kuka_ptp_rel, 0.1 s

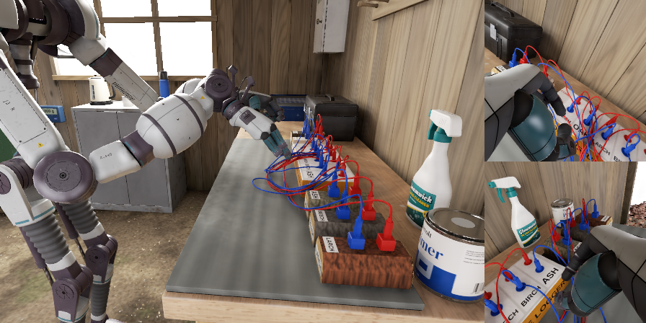R joints 40 13 -37 99 -17 -92 112, 784 -84 126, 60 23 -77, 36 -93 1, 9, tips 21 37 153, 23 80 155, 8 54 92. L joints 37 28 -37 110 0 -72 110, 769 110 169, 58 -50 -64, -65 -76 0, 6, tips 25 -40 133, 27 -77 135, 8 -55 93. Torso joints 567. Base. Camera 741 -882 377, -9 94 -33, 100 9 0

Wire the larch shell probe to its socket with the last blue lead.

R: PTP_REL {A1 -0.20, A2 -0.52, A3 -0.21, A4 -1.28, A5 -0.55, A6 1.00, A7 0.52}
R: GRIP(9.4)
R: SET_middle({middle_x 0.0, middle_y 0.0, middle_z 1.1})
L: GRIP(5.7)
